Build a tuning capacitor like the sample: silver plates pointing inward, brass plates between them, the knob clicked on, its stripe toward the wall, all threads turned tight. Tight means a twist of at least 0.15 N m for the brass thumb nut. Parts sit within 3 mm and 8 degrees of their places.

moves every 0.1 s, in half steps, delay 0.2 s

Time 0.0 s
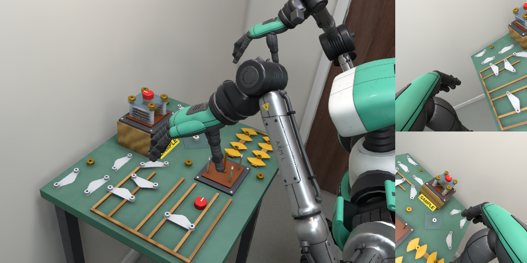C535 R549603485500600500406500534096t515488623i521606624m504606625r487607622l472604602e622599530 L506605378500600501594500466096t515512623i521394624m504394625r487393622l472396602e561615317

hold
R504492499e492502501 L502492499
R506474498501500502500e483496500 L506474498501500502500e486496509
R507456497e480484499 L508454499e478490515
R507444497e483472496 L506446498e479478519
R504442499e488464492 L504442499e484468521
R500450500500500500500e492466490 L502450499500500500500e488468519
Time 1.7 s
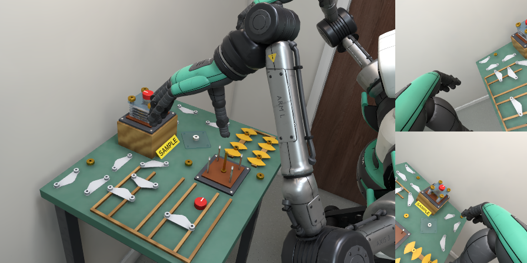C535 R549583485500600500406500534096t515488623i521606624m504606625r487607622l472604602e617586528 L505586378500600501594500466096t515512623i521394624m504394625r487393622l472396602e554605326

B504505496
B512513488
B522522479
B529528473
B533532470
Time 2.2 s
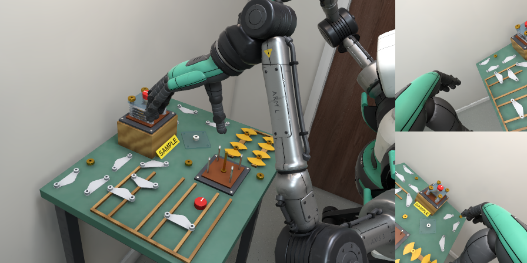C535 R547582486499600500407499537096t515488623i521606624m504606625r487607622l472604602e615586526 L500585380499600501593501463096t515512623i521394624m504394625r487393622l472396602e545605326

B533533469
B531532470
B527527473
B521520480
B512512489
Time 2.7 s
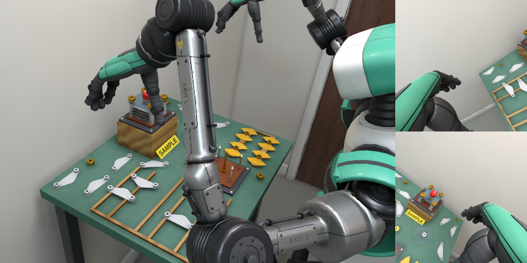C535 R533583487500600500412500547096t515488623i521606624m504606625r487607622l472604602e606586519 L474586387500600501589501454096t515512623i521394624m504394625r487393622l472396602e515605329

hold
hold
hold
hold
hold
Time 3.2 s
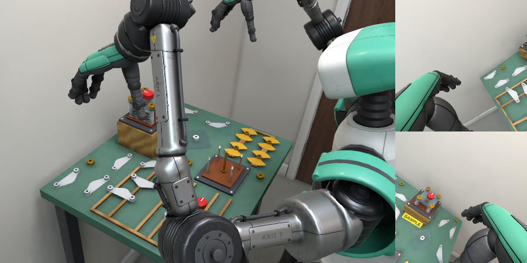C535 R532582487499600500413499549096t515488623i521606624m504606625r487607622l472604602e604586518 L471585389499600501588501452096t515512623i521394624m504394625r487393622l472396602e510604329

hold
hold
hold
hold
hold
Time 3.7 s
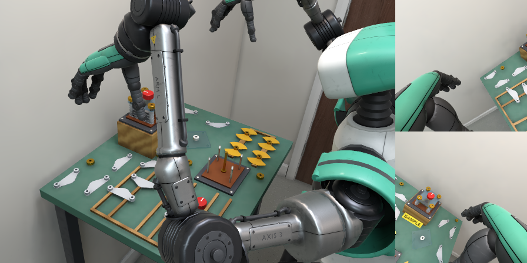C535 R531583487500600500413500549096t515488623i521606624m504606625r487607622l472604602e604586518 L470585389500600501588501452096t515512623i521394624m504394625r487393622l472396602e510605329

hold
R499500498
R500504494496498500500
R497508486487496500500
R494514479482494503500e507508506
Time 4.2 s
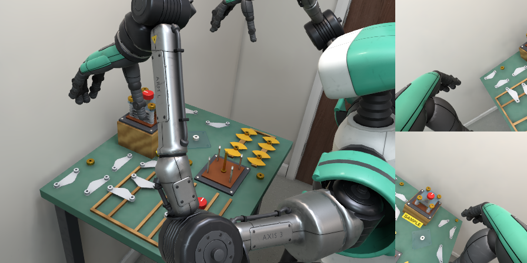C535 R531583487500600499412500548096t515488623i521606624m504606625r487607622l472604602e604586518 L470585389500600501588501452096t515512623i521394624m504394625r487393622l472396602e510604329

R492518469475492503500e510512509
R495520459468490501500e508516510
R496520450460488500500e511522513
R500518442453488500500e513520512
R503512435444490500500e516522513
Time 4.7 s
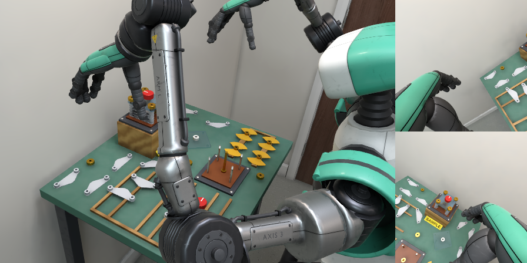C535 R529588476500597474409510540096t515488623i521606624m504606625r487607622l472604602e606590521 L470585389500600501588501452096t515512623i521394624m504394625r487393622l472396602e510604329

R508504431435492497500e516530515
R515494426427494493500e521532516
R518480427419496488500e521534516
R520462433412500482500e525530514
R520448445405504476500e529534515
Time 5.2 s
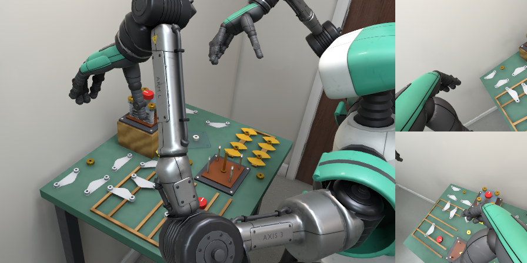C535 R532587456506565424408533520096t515488623i521606624m504606625r487607622l472604602e610597525 L470585389500600501588501452096t515512623i521394624m504394625r487393622l472396602e510604329

R518432461400508472500e531538514
R509420484395512465500e535536513
R500414511391514455500e536532510
R484412538387514449500e538532509
R464406558385516443500e521524505
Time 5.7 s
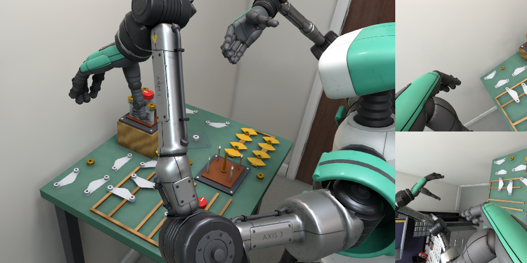C535 R535565447504478403422560483096t515488623i521606624m504606625r487607622l472604602e619606528 L470585389500600501588501452096t515512623i521394624m504394625r487393622l472396602e510604329

R443404570382516437500e507508502
R428414581384516435500e496498500
R418438589387514431500e489492498
R416472596386512430500e486490497
R416510596387510427500
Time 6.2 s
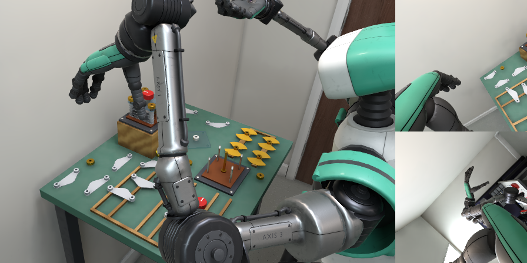C535 R518541469458414470449550430096t515488623i521606624m504606625r487607622l472604602e620608528 L470585389500600501588501452096t515512623i521394624m504394625r487393622l472396602e510604329

R421544592391510426500
R430572580395512424500
R443596564399514425500
R462614546406518426500
R481626529411520427500e488488496
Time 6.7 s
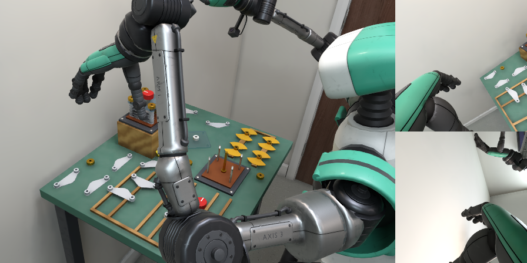C535 R497556494416468543455497411096t515488623i521606624m504606625r487607622l472604602e617605528 L470585389500600501588501452096t515512623i521394624m504394625r487393622l472396602e510604329

R498628518415522427500e492484496
R515624518416526431500e497484497
R529618521414532436500
R537604520419536443500
R542588514427538448500
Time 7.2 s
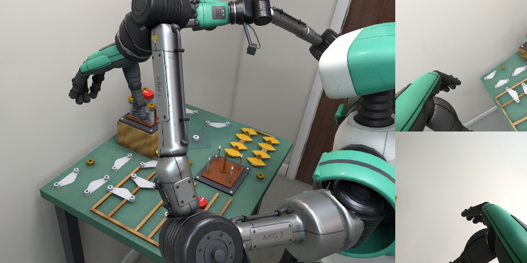C535 R499593501437559550426471440096t515488623i521606624m504606625r487607622l472604602e615603527 L470585389500600501588501452096t515512623i521394624m504394625r487393622l472396602e510604329

R544572509435536452500e500500500
R544560503443534457500e504496500
R542546499454532464500
R537536497465528468500
R531526497470522473500
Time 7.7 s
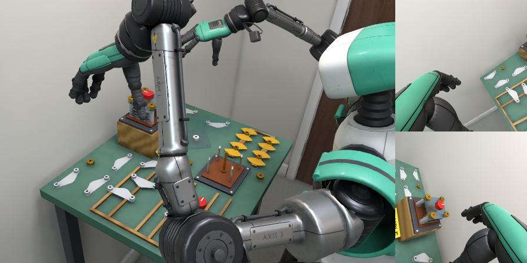C535 R512613502481597517403484483096t515488623i521606624m504606625r487607622l472604602e616603527 L470585389500600501588501452096t515512623i521394624m504394625r487393622l472396602e510605329

R524520495477516479500
R518512496485512484500
R512506498492506490500
R506502498497502497500
hold
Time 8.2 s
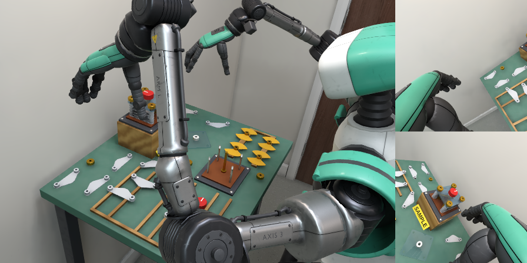C535 R519618500500600500400500499096t515488623i521606624m504606625r487607622l472604602e615604527 L470585389500600501588501452096t515512623i521394624m504394625r487393622l472396602e510605329

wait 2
Ri499500500m500495500r500499500
Ri497500500m500471496r500482501l500495503
Ri496500500m501446477r501452490l503467506
Ri495500500m502447460r502437461l507440489
Rm502468455r502456449l507442460
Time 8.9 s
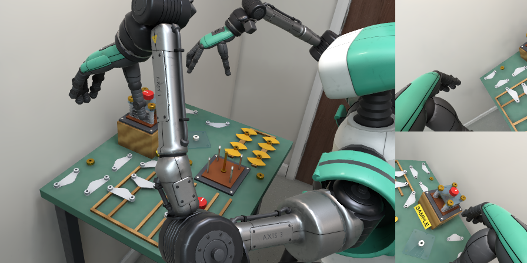C535 R519618500500600500400500499094t515488623i519606624m504587624r488596623l472601604e615604527 L470585389500600501588501452096t515512623i521394624m504394625r487393622l472396602e510605329

Rr501482461l502470455
Rr501498480l501495469
Rl501501491
Rm500500499r500500495l501500498
Rr500500498l500500498
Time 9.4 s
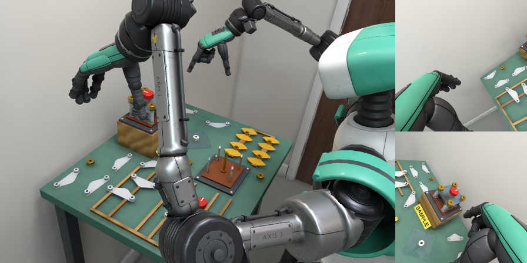C535 R519618500500600500400500499072t515488623i515605624m506543575r490540569l478539563e615604527 L470585389500600501588501452096t515512623i521394624m504394625r487393622l472396602e510605329

R501500502500502500500t500503501i500492502
R498498511500508500500t500508502i500486502l500500498
R495498521500518500500t500511501i500484497
R493506533500534500500t500512501i500488494
R492516541500548500500t500509498i500490487
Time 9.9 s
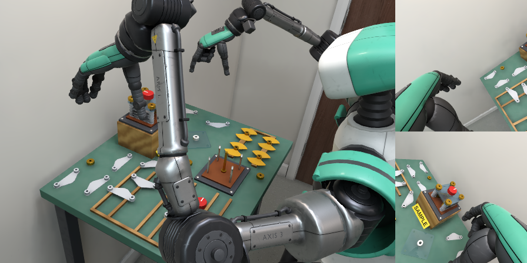C535 R518618502500600500400500505058t515495625i515591625m506544575r490540566l478539560e615604527 L470585389500600501588501452096t515512623i521394624m504394625r487393622l472396602e510605329

R491524544500558500500t500509493i501489486
R490532542499562498500t500511486i501490489e490494497
R491538538499564498500t500511484i501490495
R493540537500562500500t501510488i501492499
R492544535500562500500t501511494
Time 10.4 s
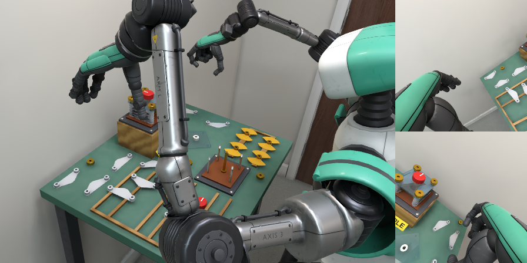C535 R516625513500600500416501554031t516513612i516574608m506544575r490540566l478539560e613603527 L470585389500600501588501452096t515512623i521394624m504394625r487393622l472396602e510604329

R492546535500564500500t501507499i500499500
R493550533500564500500t500506498i501492497m500500498r500501499l500500499
R492552531500562500500t500498500i500499500m500500499r500501500l501500500e459506488
R492554531499562498500t500501500e458506486
R493554533499562498500t500503500i500499500e458510484
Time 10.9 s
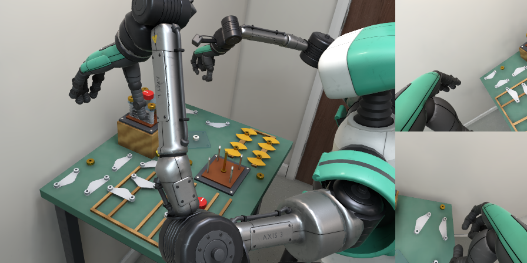C535 R514638522500600500459500591016t517523606i518565607m506543573r490540566l479539559e605605524 L470585389500600501588501452096t515512623i521394624m504394625r487393622l472396602e510605329

R493560533500564500500t501512496i502490495m500500498r500500497l500500498
R492564531500564500500t500501500i500501500m500500501r500499500l500501500
R493570528500562500500t500499501l500500501
R493572528500558500500l500500501
R495568526500552500500
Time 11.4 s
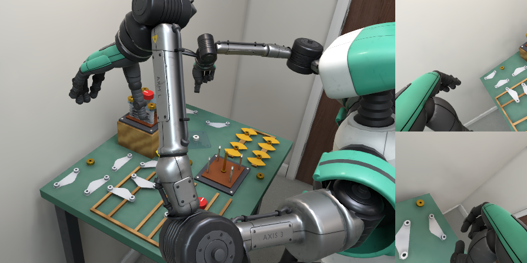C535 R512656531500600500521500598013t517527606i517567607m506543574r490540566l479539560e592610519 L470585389500600501588501452096t515512623i521394624m504394625r487393622l472396602e510604329

R498560522499544498500
R497544516500532500500
R499528509500518500500
R500512504500508500500
hold
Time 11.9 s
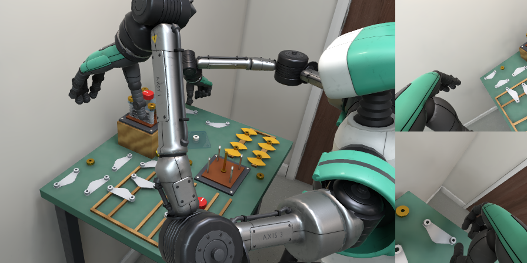C535 R511668536500600500548500587015t517526607i517568608m506543574r490540566l479539560e584617513 L470585389500600501588501452096t515512623i521394624m504394625r487393622l472396602e510604329

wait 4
R500498500
hold
hold
hold
R504504500e506494504
R509510501
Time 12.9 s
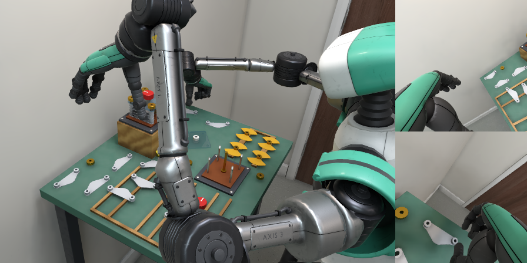C535 R511668536500600500549500587015t517526607i517568608m506543574r490540566l479539560e583618513 L470585389500600501588501452096t515512623i521394624m504394625r487393622l472396602e510604329

R511522502
R511530500500502500500
R511530500
R507526502
R503522501
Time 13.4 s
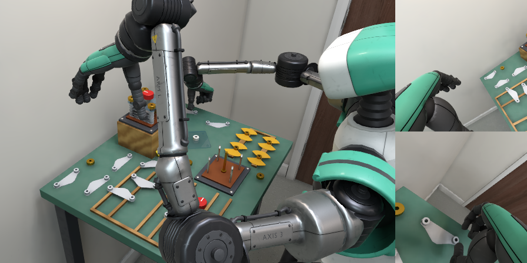C535 R514674536500600500550500587015t517526607i517568608m506543574r490540566l479539560e585619515 L470585389500600501588501452096t515512623i521394624m504394625r487393622l472396602e510605329

R502522499
R499516498
R500512500
R500506500
hold
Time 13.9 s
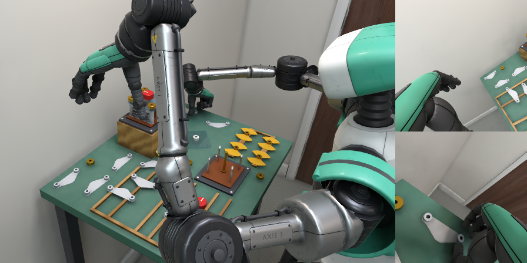C535 R514679536500600500550500587015t517526607i517568608m506543574r490540566l479539560e585622514 L470585389500600501588501452096t515512623i521394624m504394625r487393622l472396602e510605329

hold
Rt501505500i501495500
hold
Ri500495500
Ri500495500
Rt500501500i500495500
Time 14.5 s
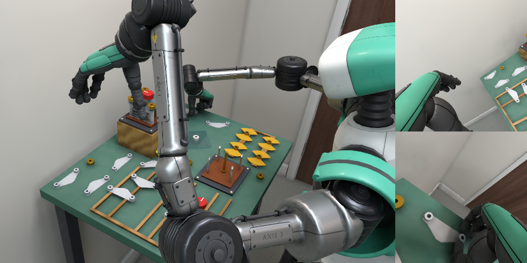C535 R514679536500600500550500587008t518530607i518563608m506543574r490540566l479539560e585622514 L470585389500600501588501452096t515512623i521394624m504394625r487393622l472396602e510605329

Rt500502500i501495500
Rt500503500i501495500
Rt500504500i501495500
Rt500500499i500499499
Rt500503497i500497497m500500497r500501498l500500498
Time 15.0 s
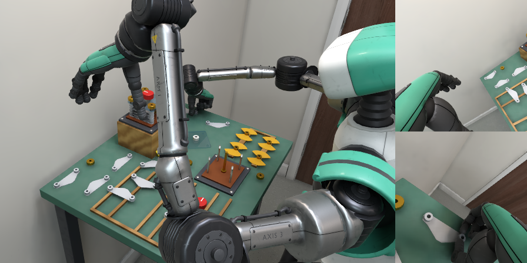C535 R514679536500600500550500587003t518533607i519558609m506543574r490540566l479539560e585622514 L470585389500600501588501452096t515512623i521394624m504394625r487393622l472396602e510605329

R500496500r500500497l501500497
R500488500t501505498i501495498m500500497r500500497
R500478500t500503499i501495498m500500497r500500497l501501497
R502470499t500501499i501496498m500500497r500500497
R502468499m500500497r500501498
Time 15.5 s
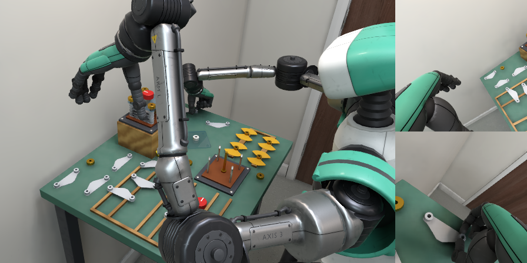C535 R514677536500600500550500587003t518533606i518558609m506544571r490540563l479539556e586621515 L470585389500600501588501452096t515512623i521394624m504394625r487393622l472396602e510605329

R500474500l500500499
R500484500r500501499
hold
hold
hold
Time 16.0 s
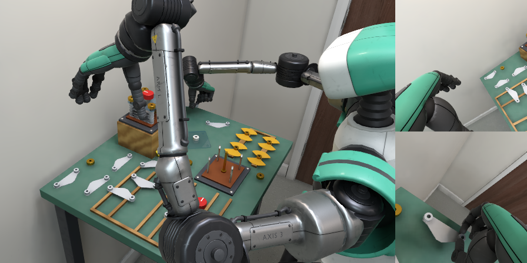C535 R514672536500600500550500587003t518533606i519558608m506544568r490541560l479540555e586619515 L470585389500600501588501452096t515512623i521394624m504394625r487393622l472396602e510605329

R500490489501492502500
R502478478501482502500
R505464462502466499500e526476518
R506454448502450499500
R507452440500440500500
R508454437500438500500
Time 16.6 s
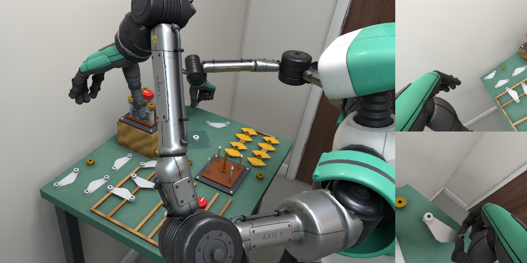C535 R515667531500600501534499594003t518533606i519558608m506544568r490541560l479540555e591615519 L470585389500600501588501452096t515512623i521394624m504394625r487393622l472396602e510605329

R507460438502436499500i501495498
R505464440502436499500t500501500i501496498e536482516
R505466440500434500500e538480516
R508470441500434500500i500496498e540486515
R508472441501436502500e537490512
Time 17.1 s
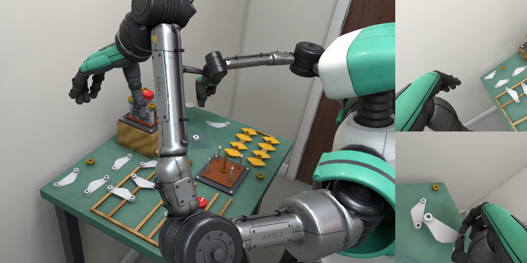C535 R516655513500600501470499595003t518533607i519558608m506544568r490541560l479540555e601610524 L470585389500600501588501452096t515512623i521394624m504394625r487393622l472396602e510605329

R506476442501436502500t500503498i500495497
R506478442501436502500m500501499r499501499l500501499
R506482442500434500500t500504498m500501498r499501498l500501498
R506482442500434500500i501494497m500500497r500501498
R509484443500436500500m500500497r500501497l500501498
